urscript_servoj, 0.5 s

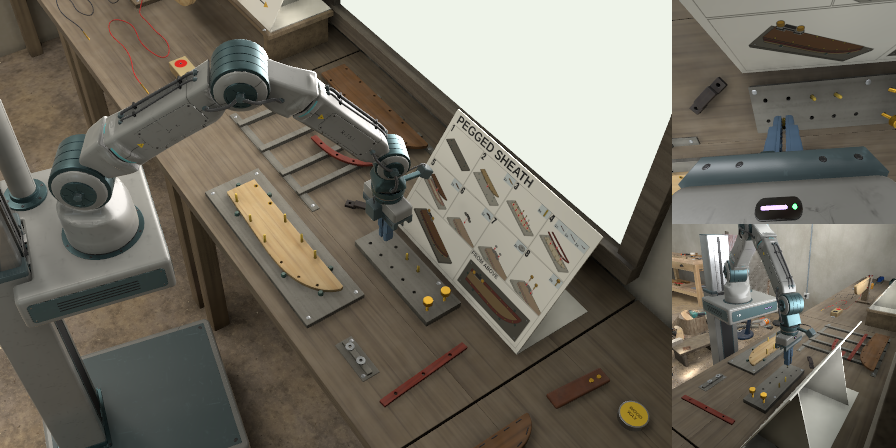R joints 19 50 6 88 -7 43 -24, 619 -158 868, 0 0 -100, 22 -98 0, 5. Torso joints 553. Base. Camera 128 -1191 2190, 23 62 -75, 94 -35 -1
servoj([0.3395, 0.8648, 0.0976, 1.5293, -0.1138, 0.7486, -0.4142])
rq_move(244)
set_torso([0.553])
set_base([0.000, 0.000, 0.0000])

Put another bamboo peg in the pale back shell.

servoj([0.3723, 0.6536, 0.0919, 1.9754, -0.1190, 0.5185, -0.4170])
rq_move(255)
set_base([0.000, 0.000, 0.0004])
